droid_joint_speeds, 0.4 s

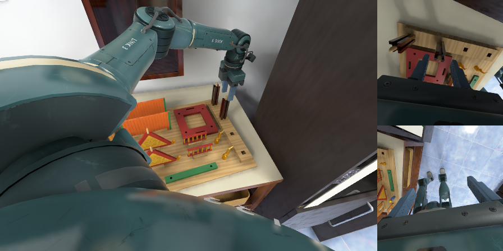R joints 125 44 -98 110 -60 98 -114, 382 -166 455, 0 0 -100, 0 -100 0, 110. L joints 89 42 -111 54 -78 72 -14, 580 389 170, 1 0 -100, -41 -91 0, 46. Torso joints 464. Base. Head 49 49. Camera 81 59 629, 44 50 -75, 75 -66 0

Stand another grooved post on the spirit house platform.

[0.00, 0.00, 0.00, 0.01, 0.00, 0.00, 0.00, 0.00, -0.25, -0.11, 0.03, -0.22, 0.02, -0.18, -0.09, 0.59, 0.000, 0.000, 0.000, 0.000, 0.00, 0.00]
